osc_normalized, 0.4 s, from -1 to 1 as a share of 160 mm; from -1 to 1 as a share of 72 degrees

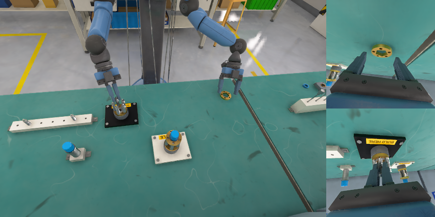R 539 -80 93, 56 36 -74, -54 84 0, 13. L 372 464 35, 60 1 -80, -2 100 0, 78. Camera 939 123 629, -57 1 -82, -8 99 7

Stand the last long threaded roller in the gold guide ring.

[0.001, 0.000, -0.031, 0.000, 0.000, 0.000, 0.77, 0.035, -0.003, -0.085, 0.000, 0.000, 0.000, -0.66]
